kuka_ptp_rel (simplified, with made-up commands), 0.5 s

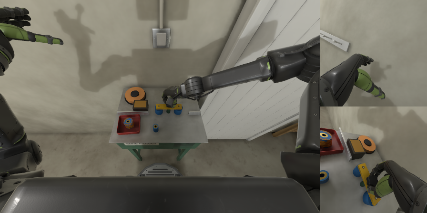R joints 108 31 -127 116 -128 37 -110, 453 -51 88, -1 -1 -100, 79 61 -1, 31, tips 16 24 124, 24 70 125, 6 70 124, -10 40 63, -21 39 57. L joints 29 47 18 139 30 -81 85, 461 346 443, 88 -38 -30, -48 -77 -43, 96, tips 15 12 123, 21 -106 124, 4 -106 125, -13 -107 122, -28 -104 102. Torso joints 462. Base. Head 0 54. Camera 95 1 561, 58 0 -81, 0 -100 0

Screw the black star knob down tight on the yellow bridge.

R: PTP_REL {A1 -6.99, A2 -12.52, A3 10.28, A4 -2.21, A5 3.73, A6 42.52, A7 48.08}
R: GRIP(16.2)
R: SET_thumb({thumb_x -0.6, thumb_y -2.1, thumb_z 2.7})
R: SET_index({index_x -0.1, index_y -0.4, index_z 0.6})
R: SET_middle({middle_x 0.3, middle_y -1.6, middle_z 0.7})
R: SET_ring({ring_x 0.1, ring_y 0.9, ring_z -4.2})
R: SET_little({little_x -0.7, little_y 0.6, little_z -2.8})
L: PTP_REL {A1 -0.11, A2 -0.08, A3 -0.04, A4 0.00, A5 -0.12, A6 0.09, A7 -0.02}
